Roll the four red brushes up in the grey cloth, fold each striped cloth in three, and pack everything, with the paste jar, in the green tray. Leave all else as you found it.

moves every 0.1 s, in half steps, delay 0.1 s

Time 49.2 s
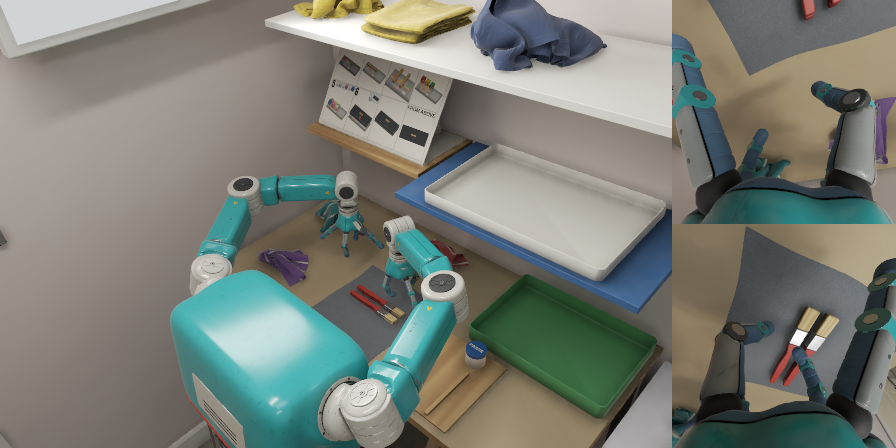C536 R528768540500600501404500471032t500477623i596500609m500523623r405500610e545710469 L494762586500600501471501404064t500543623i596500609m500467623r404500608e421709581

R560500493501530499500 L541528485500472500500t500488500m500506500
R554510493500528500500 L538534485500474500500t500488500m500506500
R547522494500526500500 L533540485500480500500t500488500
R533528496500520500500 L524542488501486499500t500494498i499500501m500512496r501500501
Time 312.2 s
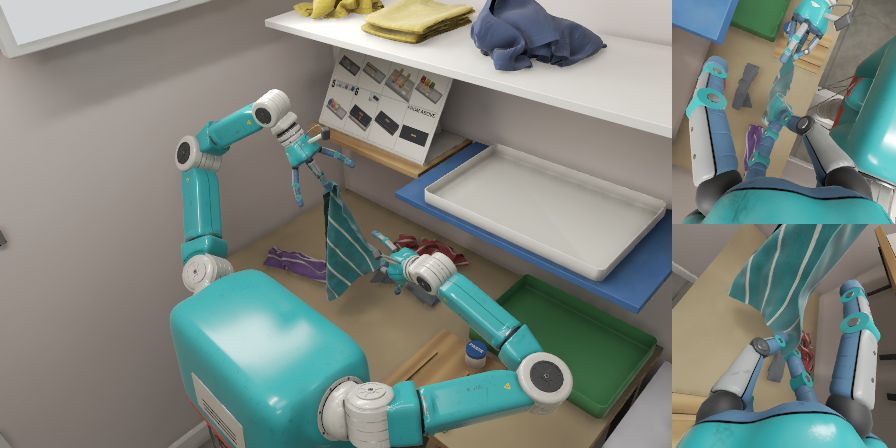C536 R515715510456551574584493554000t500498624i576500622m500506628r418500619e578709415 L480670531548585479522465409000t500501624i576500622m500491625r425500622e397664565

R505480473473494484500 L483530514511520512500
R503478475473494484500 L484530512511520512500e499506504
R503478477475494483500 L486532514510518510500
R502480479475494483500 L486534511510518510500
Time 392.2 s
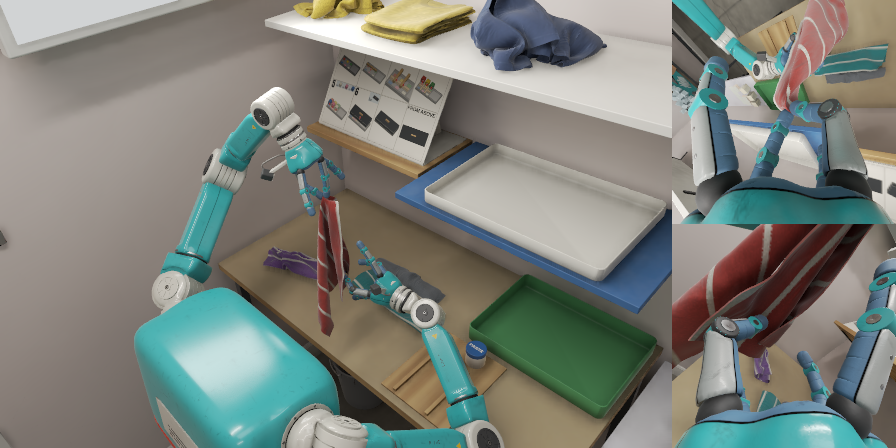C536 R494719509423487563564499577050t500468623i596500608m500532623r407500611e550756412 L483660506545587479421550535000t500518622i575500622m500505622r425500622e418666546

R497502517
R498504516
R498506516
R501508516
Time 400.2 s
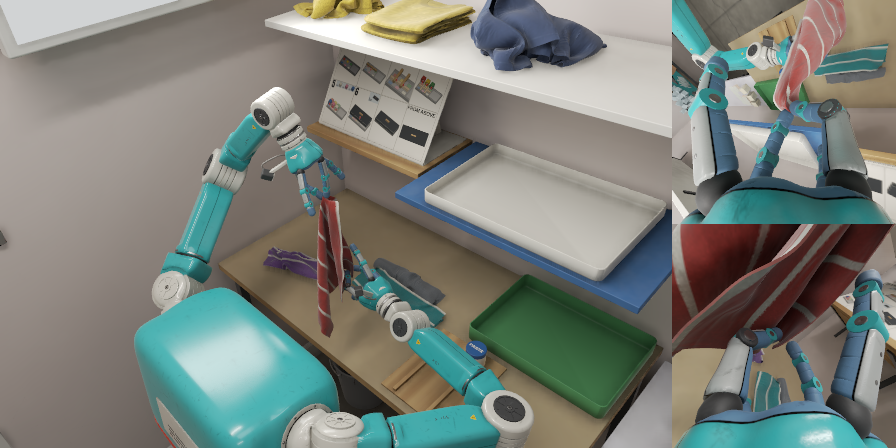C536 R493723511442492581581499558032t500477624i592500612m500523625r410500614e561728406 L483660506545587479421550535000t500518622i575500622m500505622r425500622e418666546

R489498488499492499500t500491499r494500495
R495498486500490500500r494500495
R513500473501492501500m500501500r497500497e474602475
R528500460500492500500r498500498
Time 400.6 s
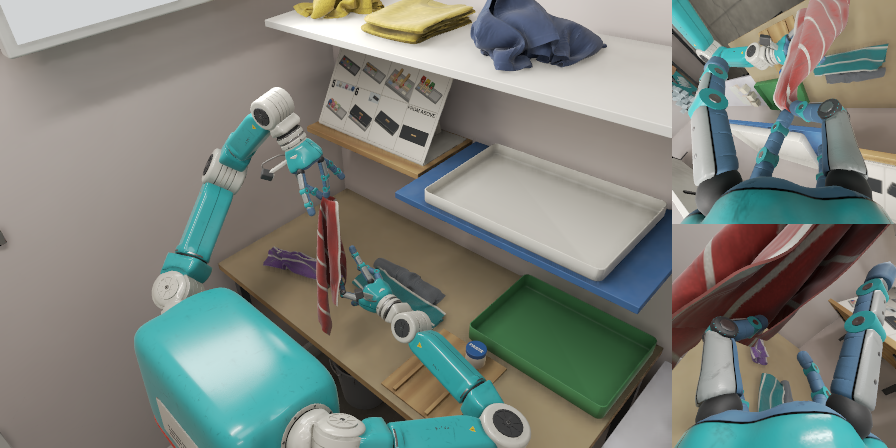C536 R493723508437493578578499563051t500468623i593500612m500532623r405500609e558742403 L483660506545587479421550535000t500518622i575500622m500505622r425500622e418666546

R532500453500494500500
R533498454501494499500r497500497
R533498457
R536498457500496500500r498500498
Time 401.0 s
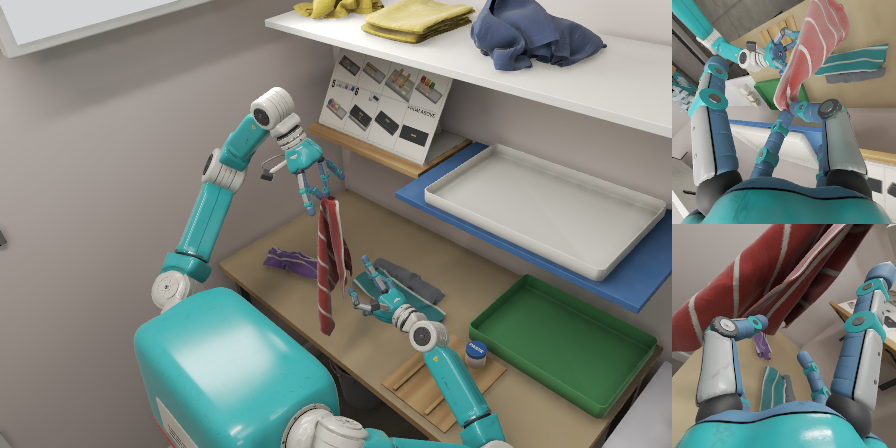C536 R501724498434493575575499566051t500468623i593500612m500532623r406500611e555752393 L483660506545587479421550535000t500518622i575500622m500505622r425500622e418666546

R536498457
R535500458501496501500
R530500462
R527498468500498500500r498500498
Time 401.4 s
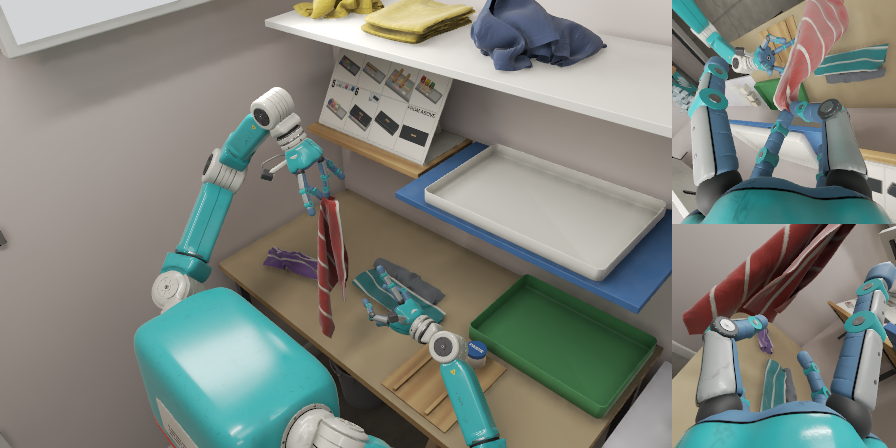C536 R509724489432493573573499568051t500468623i593500612m500532623r407500611e553757384 L483660506545587479421550535000t500518622i575500622m500505622r425500622e418666546

R520498475500498500500
R513498482500498500500
Rr498500498
hold
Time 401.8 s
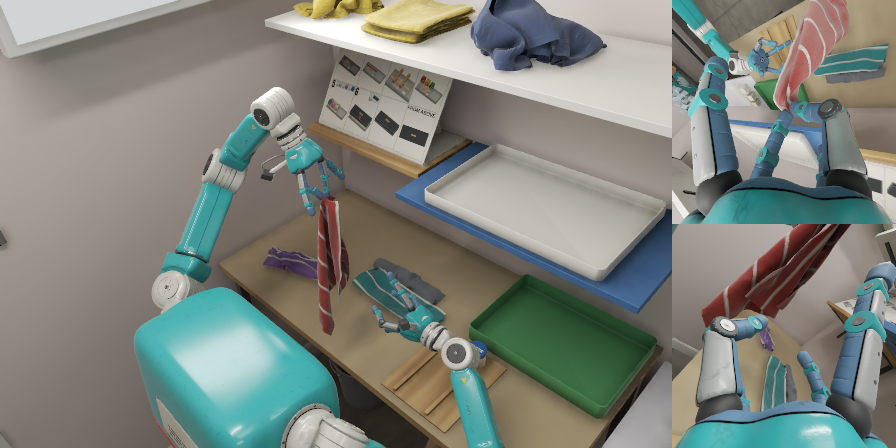C536 R513724485431493572573499569051t500468623i593500612m500532623r408500612e552757380 L483660506545587479421550535000t500518622i575500622m500505622r425500622e418666546

Rr498500498
Rr498500498
Rr498500498
hold
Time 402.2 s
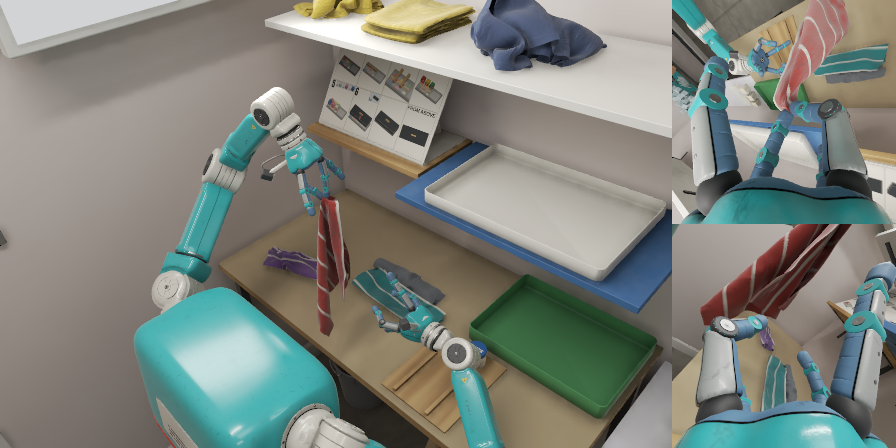C536 R512724485431493572573499569051t500468623i593500612m500532623r409500613e552757380 L483660506545587479421550535000t500518622i575500622m500505622r425500622e418666546

hold
Rr496500497
hold
hold
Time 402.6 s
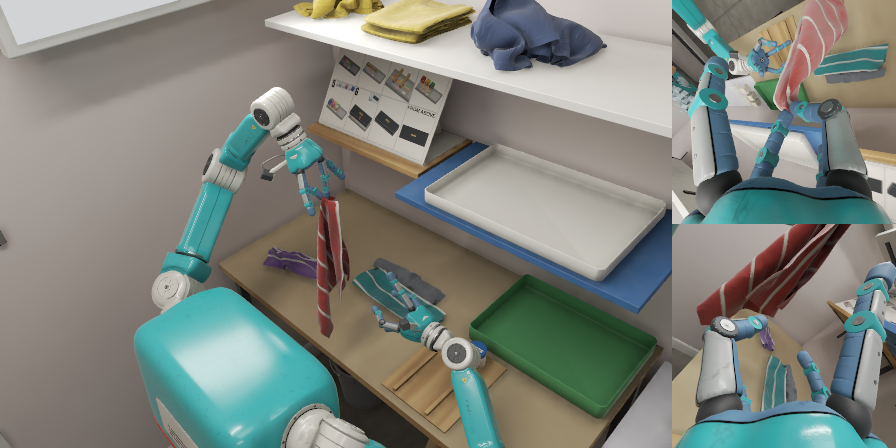C536 R512724485431493572573499569051t500468623i593500612m500532623r408500612e552757380 L483660506545587479421550535000t500518622i575500622m500505622r425500622e418666546

Rr497500497
Rr497500497
Rr497500497
hold
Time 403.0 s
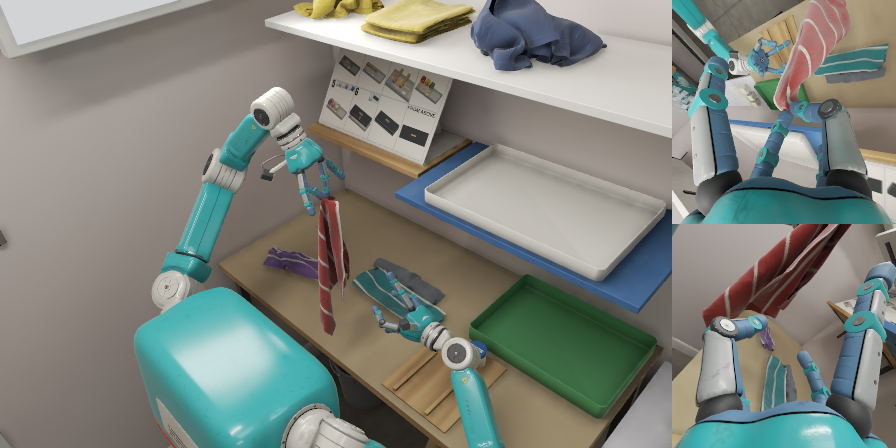C536 R512724485431493572573499569051t500468623i593500612m500532623r407500611e552757380 L483660506545587479421550535000t500518622i575500622m500505622r425500622e418666546

hold
hold
hold
hold
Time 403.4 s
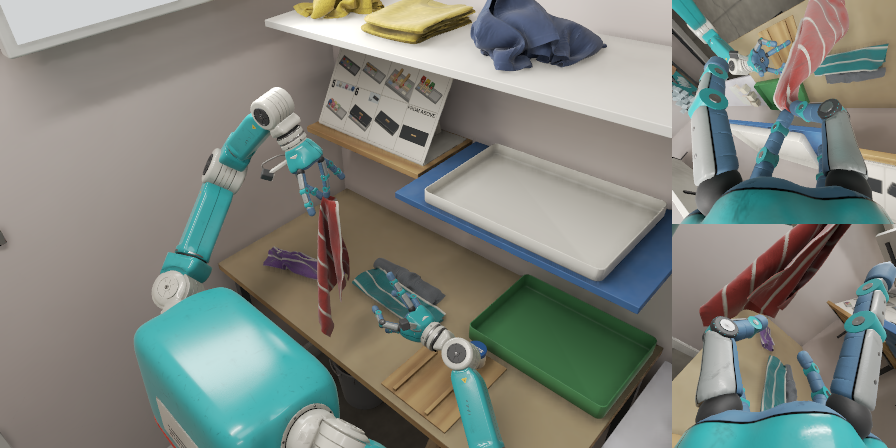C536 R512724485431493572573499569051t500468623i593500612m500532623r407500611e552757380 L483660506545587479421550535000t500518622i575500622m500505622r425500622e418666546

hold
hold
hold
hold
hold
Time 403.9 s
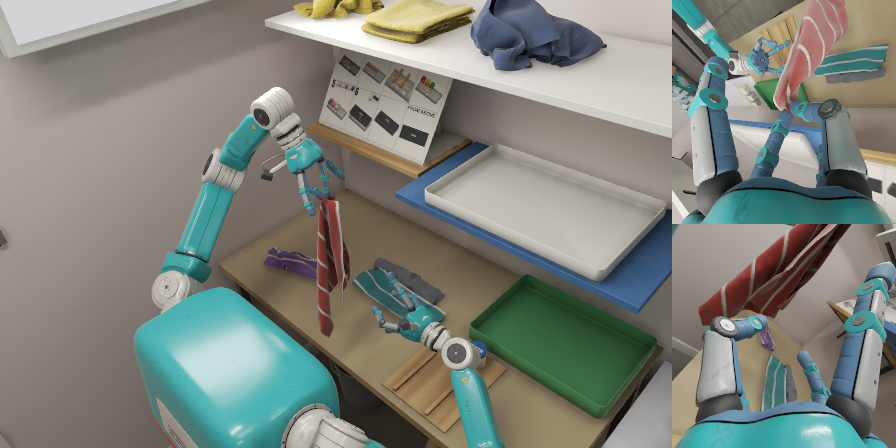C536 R512724485431493572573499569051t500468623i593500612m500532623r407500611e552757380 L483660506545587479421550535000t500518622i575500622m500505622r425500622e418666546

hold
hold
hold
L499498499496492501500
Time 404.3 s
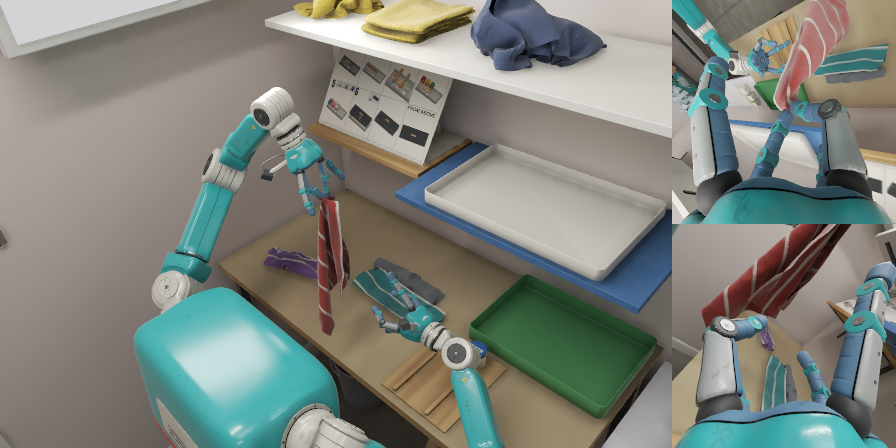C536 R512724485431493572573499569051t500468623i593500612m500532623r407500611e552757380 L483660506545587479421550535000t500518622i575500622m500505622r425500622e418666546

L499498499490482504500
L499496499487474507500
L499496499486468508500
L499498499483464508500
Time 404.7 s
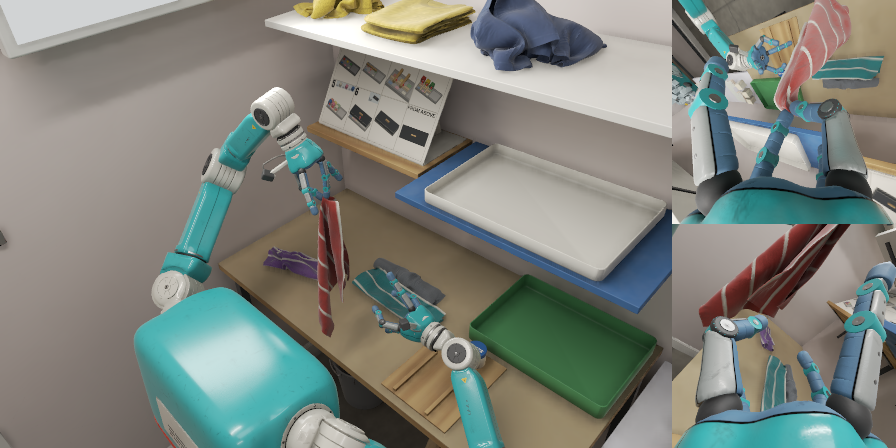C536 R512724485431493572573499569051t500468623i593500612m500532623r407500611e552757380 L483660506545587479415549518000t500518622i575500622m500505622r425500622e417665546

L497498500479462509500
L497498500477458511500
L499496499476454512500e486490497
L499496496474450511500
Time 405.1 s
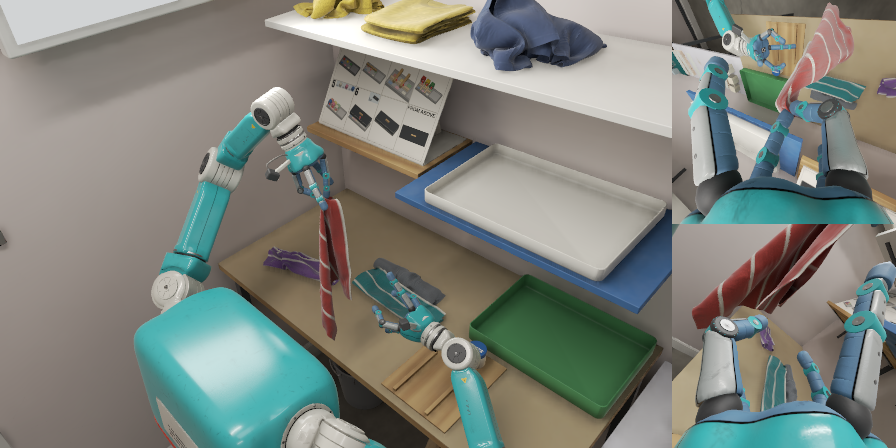C536 R512724485431493572573499569051t500468623i593500612m500532623r407500611e552757380 L483660506545587479411542484000t500518622i575500622m500505622r425500622e415663546

R500496497 L499496499473446512500
L497498500470442515500
L499498499469440516500
L497498497467438515500
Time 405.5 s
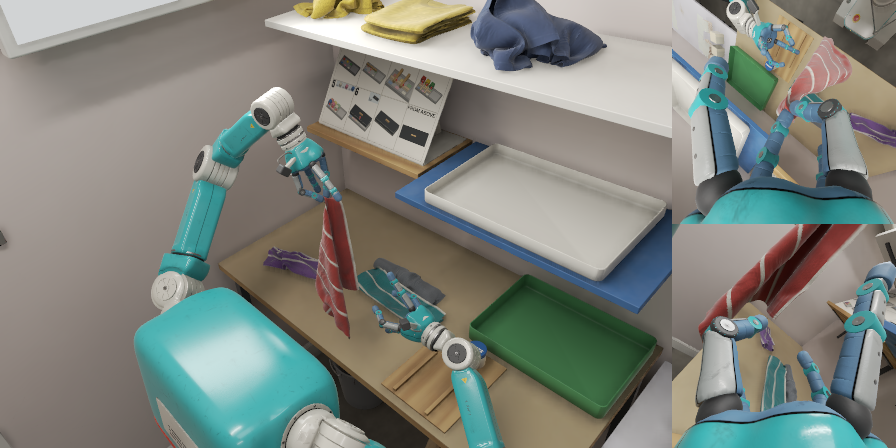C536 R513724485431493572573499569051t500468623i593500612m500532623r407500611e552757380 L483660506545587479424525441000t500518622i575500622m500505622r425500622e412662545

L499496499467434515500
L499496499466432516500
L499498499464430518500e482486493
L499498499463428519500
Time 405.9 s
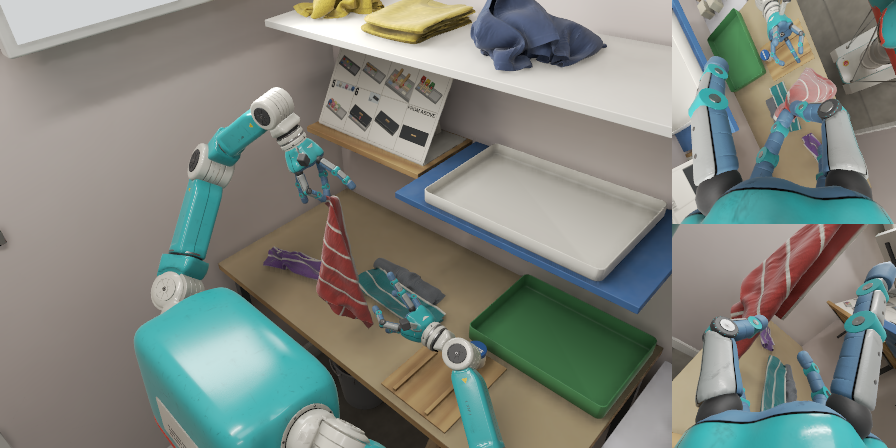C536 R513724485431493572573499569051t500468623i593500612m500532623r407500611e552757380 L483660506545587479461498408000t500518622i575500622m500505622r425500622e409659544

L499496499461426518500
L499496499461426518500
L497498500460424519500
L499498499460422519500
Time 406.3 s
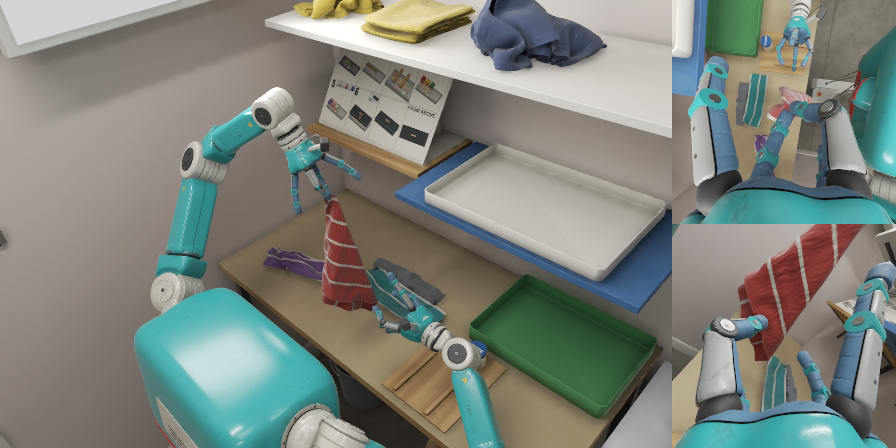C536 R513724485431493572573499569051t500468623i593500612m500532623r407500611e552757380 L483660506545587479517468407000t500518622i575500622m500505622r425500622e406657542

L497498497460422519500e482484490
L499496499460422519500
L497496500460422519500
L499498499459422520500
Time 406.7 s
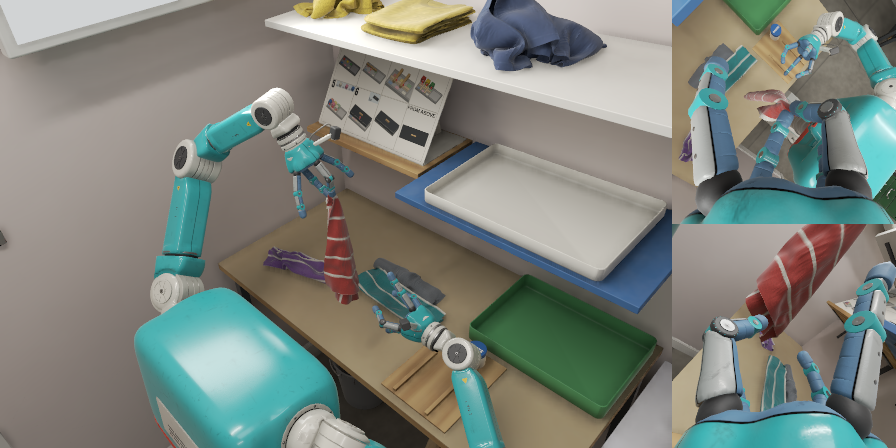C536 R513724485431493572573499569051t500468623i593500612m500532623r407500611e552757380 L483660506545587479568451446000t500518622i575500622m500505622r425500622e403654540

L499498499459420520500
L499496499460420519500e483484486
L499496499460422519500
L497498497460424519500
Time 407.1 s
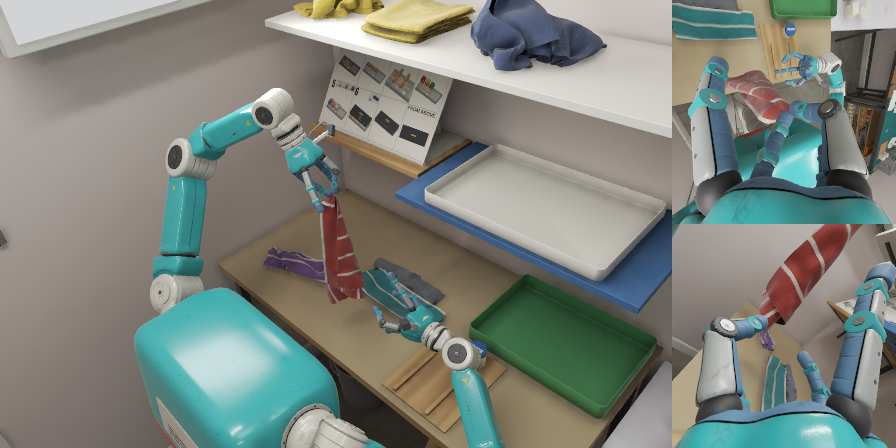C536 R513724485431493572573499569051t500468623i593500612m500532623r407500611e552757380 L483660506545587479589456510000t500518622i575500622m500505622r425500622e400651538

L499498499460424519500
L499498499461424520500
L499496499461426520500e488484481
L499496499463428519500
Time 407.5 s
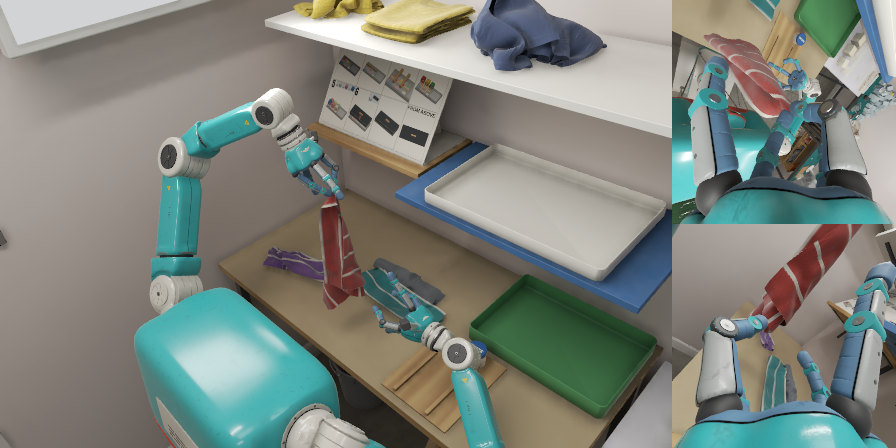C536 R513724485431493572573499569051t500468623i593500612m500532623r407500611e552757380 L483660506545587479571480568000t500518622i575500622m500505622r425500622e397648535

L499498499464428518500
L499498499464430518500
L499498499466434516500
L499496499469436516500e496496496
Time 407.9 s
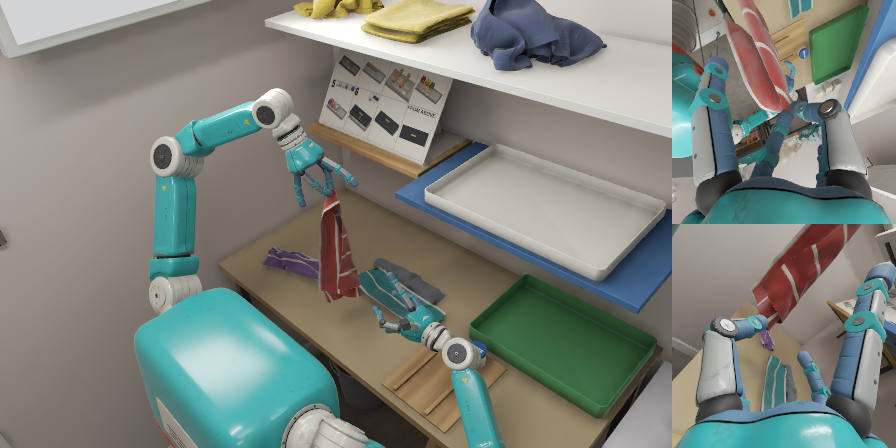C536 R513724485431493572573499569051t500468623i593500612m500532623r407500611e552757380 L483660506545587479527510596000t500518622i575500622m500505622r425500622e395646532

L497496497469438516500
L499498499470442515500e500500500
L499498499471446514500
L500498500473448512500
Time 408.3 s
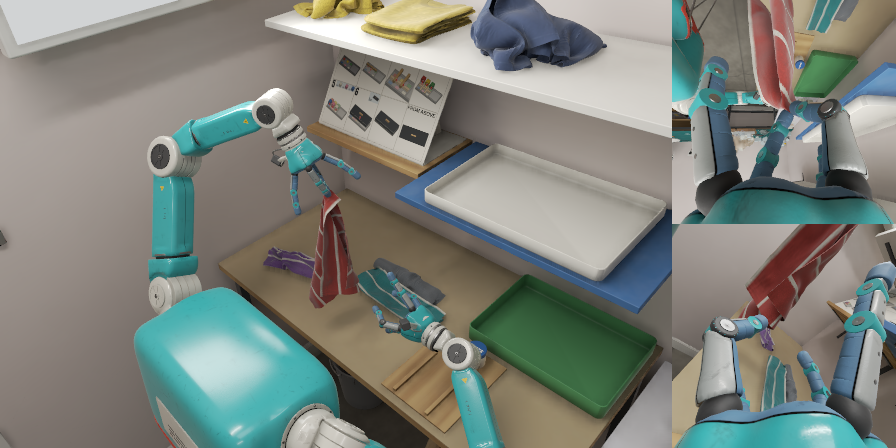C536 R513724485431493572573499569051t500468623i593500612m500532623r407500611e552757380 L483660506545587479480533593000t500517622i575500622m500505622r425500622e395645531

L499496499476450512500
L497498497476456512500
L499496499477460511500
L499498501481462510500
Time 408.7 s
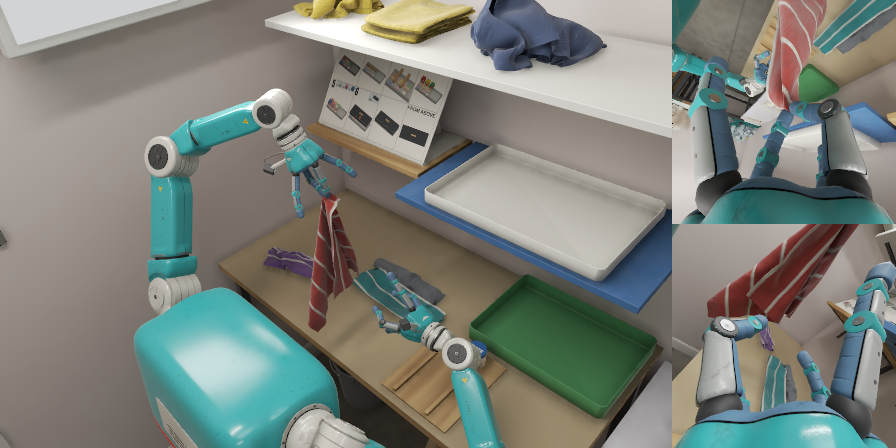C536 R513724485431493572573499569051t500468623i593500612m500532623r407500611e552757380 L483660506545587478447545572000t500517622i575500622m500505622r425500622e394644529

L499498499484466510500
L497498497487472507500
L499496499489478505500
L499496499493488504500
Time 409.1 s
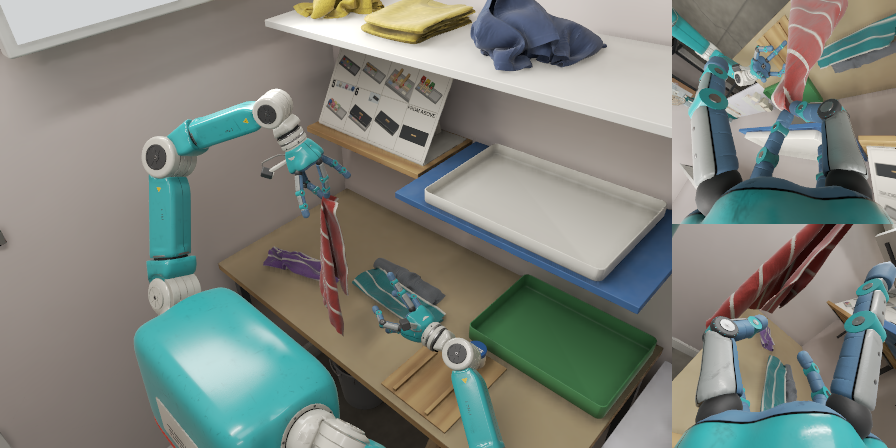C536 R513724485431493572573499569051t500468623i593500612m500532623r407500611e552757380 L483660506545587479429549551000t500517622i575500622m500505622r425500622e393643527

hold
hold
hold
hold
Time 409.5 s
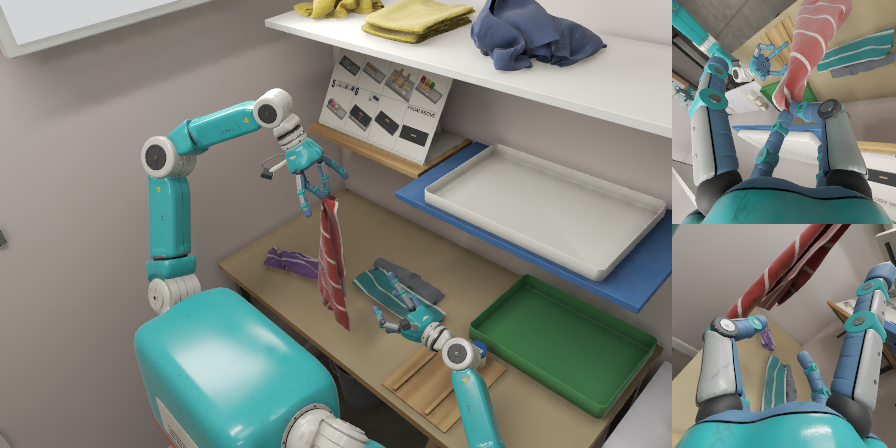C536 R513724485431493572573499569051t500468623i593500612m500532623r407500611e552757380 L483660506545587479427549548000t500517622i575500622m500505622r425500622e393643527

hold
hold
hold
hold
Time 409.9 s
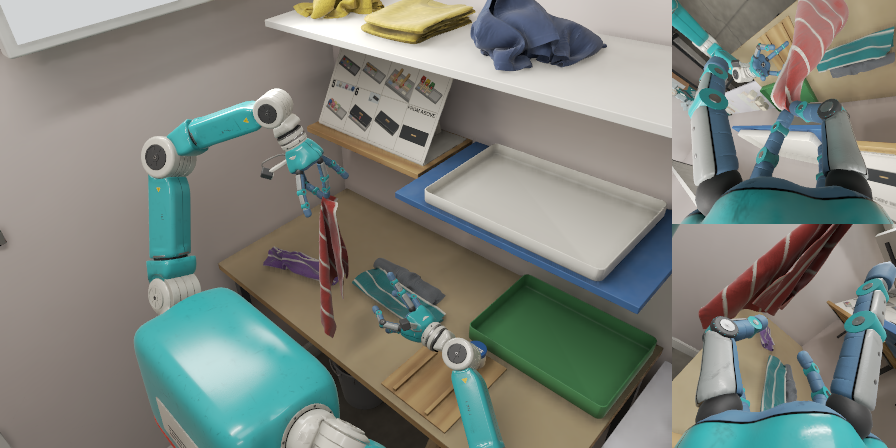C536 R513724485431493572573499569051t500468623i593500612m500532623r407500611e552757380 L483660506545587479427549548000t500517622i575500622m500505622r425500622e393643527

hold
hold
hold
hold
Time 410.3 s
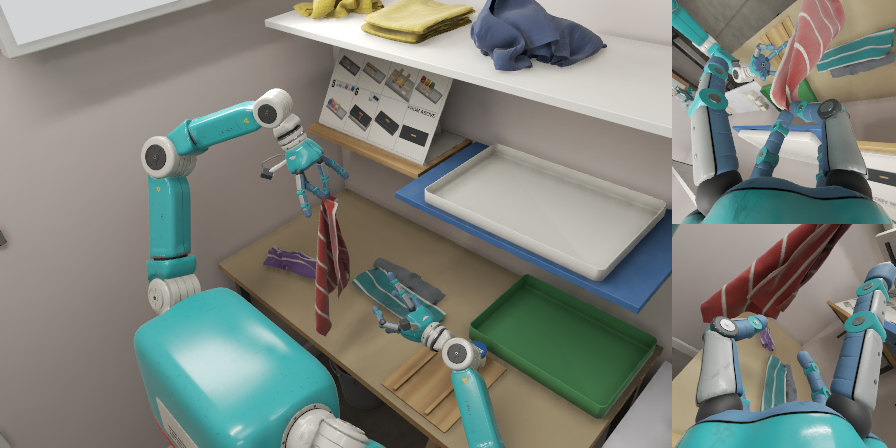C536 R513724485431493572573499569051t500468623i593500612m500532623r407500611e552757380 L483660506545587479427549548000t500517622i575500622m500505622r425500622e393643527

hold
hold
hold
hold
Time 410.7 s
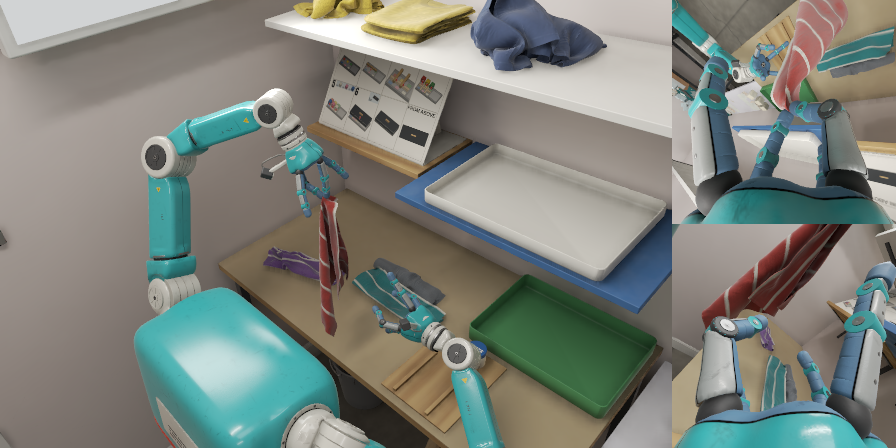C536 R513724485431493572573499569051t500468623i593500612m500532623r407500611e552757380 L483660506545587479427549548000t500517622i575500622m500505622r425500622e393643527

hold
hold
hold
hold
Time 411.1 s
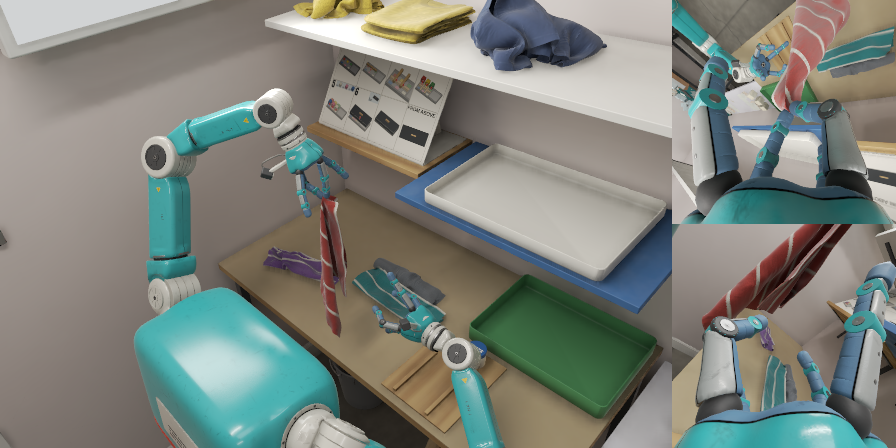C536 R513724485431493572573499569051t500468623i593500612m500532623r407500611e552757380 L483660506545587479427549548000t500517622i575500622m500505622r425500622e393643527

hold
hold
hold
hold
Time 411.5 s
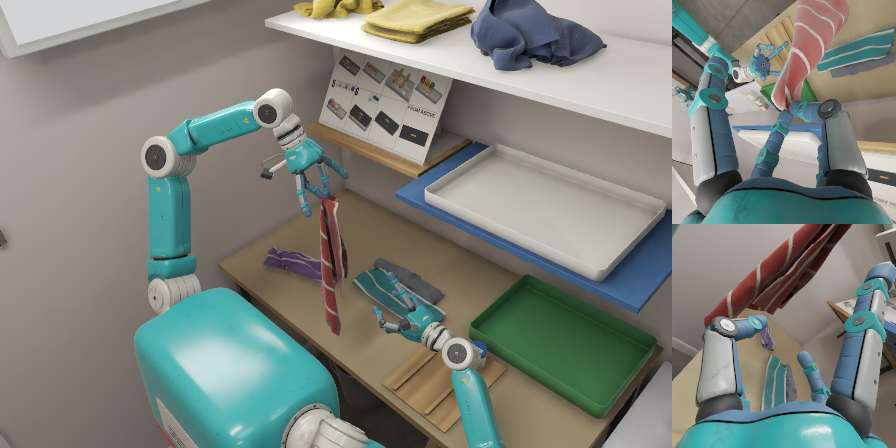C536 R513724485431493572573499569051t500468623i593500612m500532623r407500611e552757380 L483660506545587479427549548000t500517622i575500622m500505622r425500622e393643527

hold
hold
hold
hold
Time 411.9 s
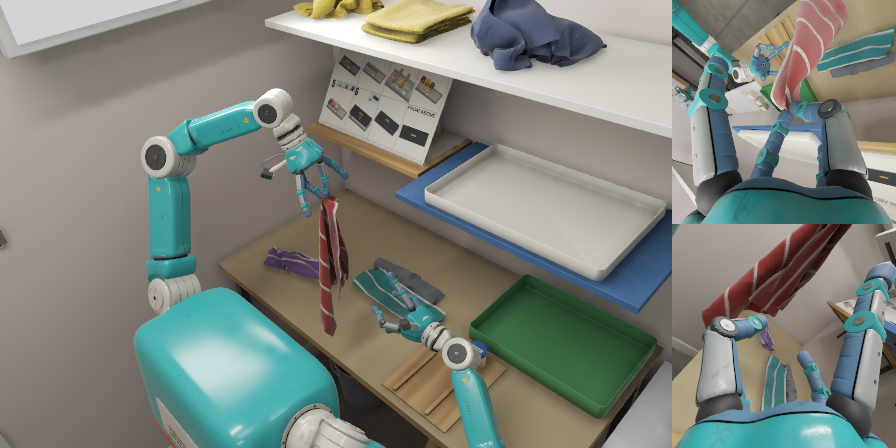C536 R513724485431493572573499569051t500468623i593500612m500532623r407500611e552757380 L483660506545587479427549548000t500517622i575500622m500505622r425500622e393643527

hold
hold
hold
hold
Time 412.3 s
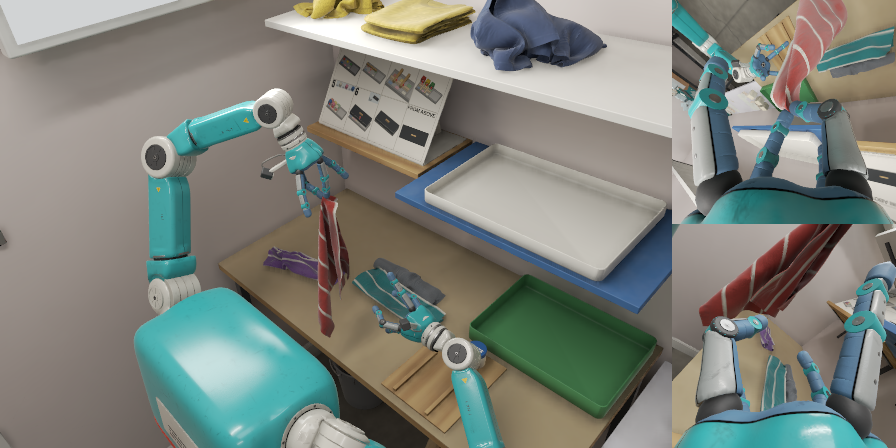C536 R513724485431493572573499569051t500468623i593500612m500532623r407500611e552757380 L483660506545587479427549548000t500517622i575500622m500505622r425500622e393643527

hold
hold
hold
hold
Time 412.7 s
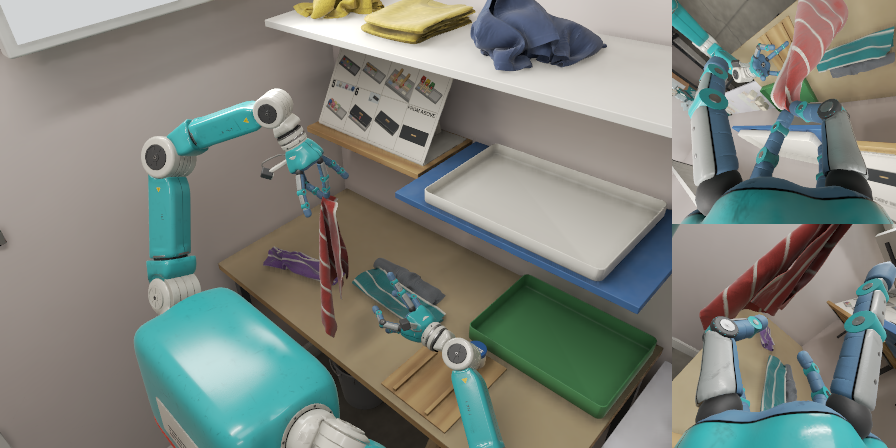C536 R513724485431493572573499569051t500468623i593500612m500532623r407500611e552757380 L483660506545587479427549548000t500517622i575500622m500505622r425500622e393643527

hold
hold
hold
hold
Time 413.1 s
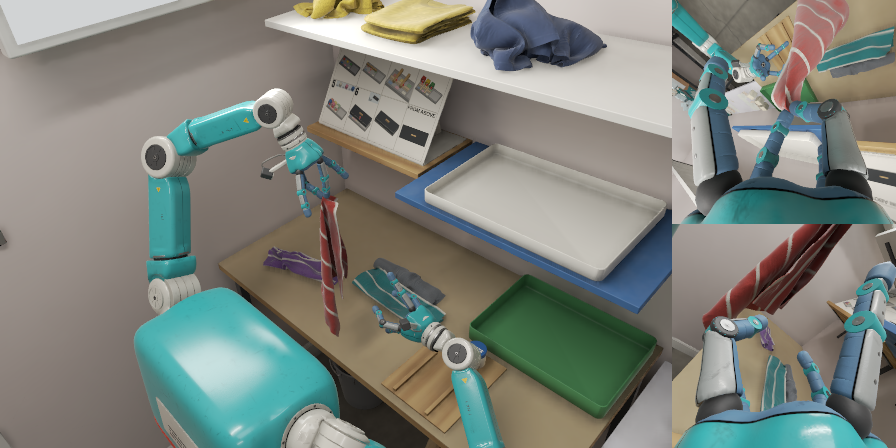C536 R513724485431493572573499569051t500468623i593500612m500532623r407500611e552757380 L483660506545587479427549548000t500517622i575500622m500505622r425500622e393643527

hold
R490496513501498501500
R481494527501494501500
R472490540501492501500
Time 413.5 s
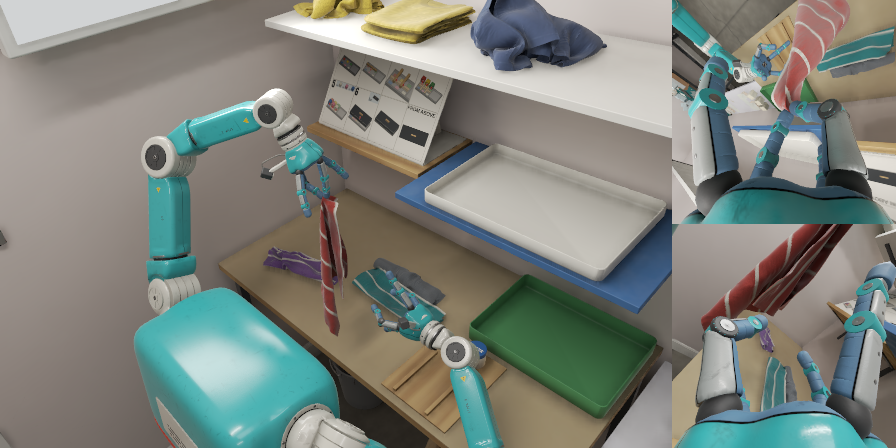C536 R511724488430492571571499570051t500468623i593500612m500532623r407500611e552758384 L483660506545587479427549548000t500517622i575500622m500505622r425500622e393643527

R467488549503492503500e503498561
R464488552504492504500
R465490550503492503500
R467490546503492503500
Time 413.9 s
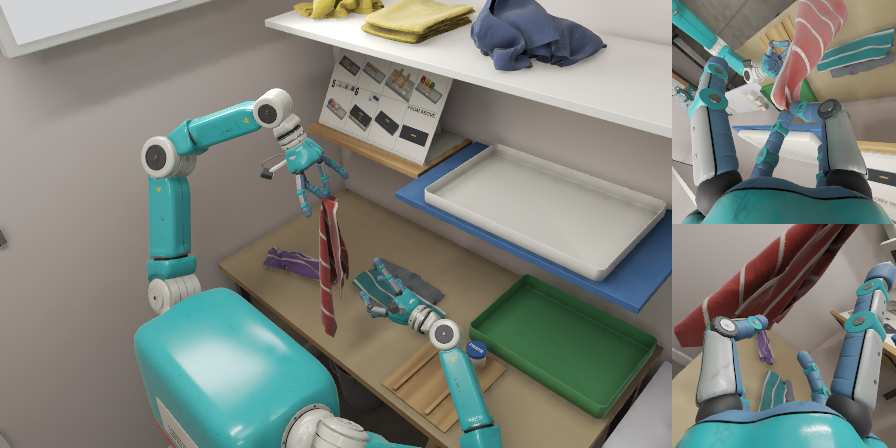C536 R503722499426489566567499575051t500468623i593500612m500532623r407500611e552758398 L483660506545587479427549548000t500517622i575500622m500505622r425500622e393643527

R471490539503494503500
R478492529503496500500
R485494520503498500500 L499498499
R491496508
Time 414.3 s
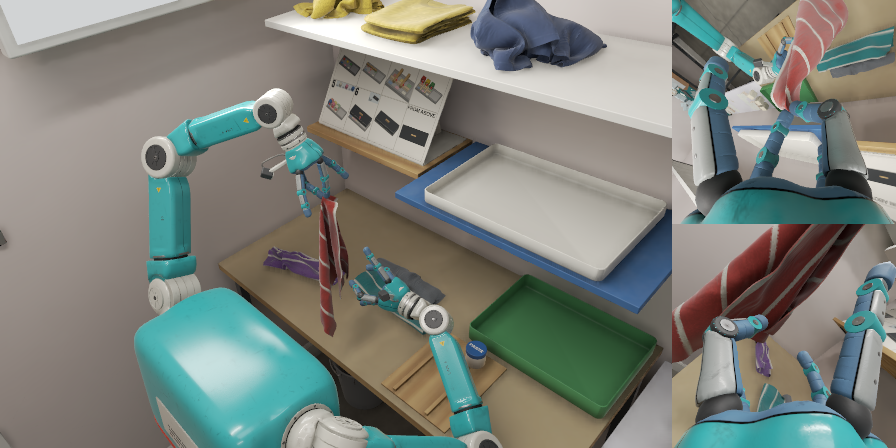C536 R498720506424486563564499577051t500468623i593500612m500532623r407500611e549758407 L483660506545587479427549548000t500517622i575500622m500505622r425500622e393643527

R496496501
hold
hold
hold
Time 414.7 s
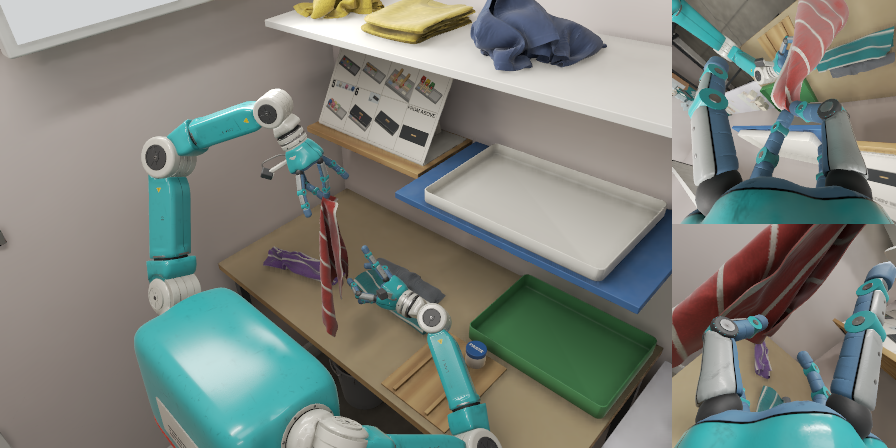C536 R498720506424486563564499577051t500468623i593500612m500532623r407500611e549758408 L483660506545587479427549548000t500517622i575500622m500505622r425500622e393643527

hold
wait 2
R497498503
R494496508
R490496513
